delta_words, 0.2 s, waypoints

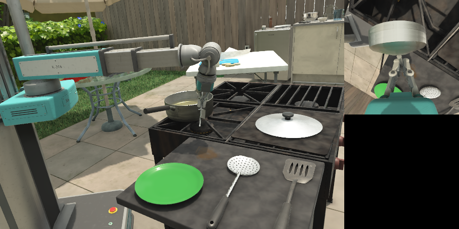R 77 320 937, -20 96 20, 98 21 -3, 4. Camera 1219, -4 35 94, 99 11 0

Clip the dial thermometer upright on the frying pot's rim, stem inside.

R right 20 up 16 away 81 tipaway 16 ccw 8 tipright 2 close 4
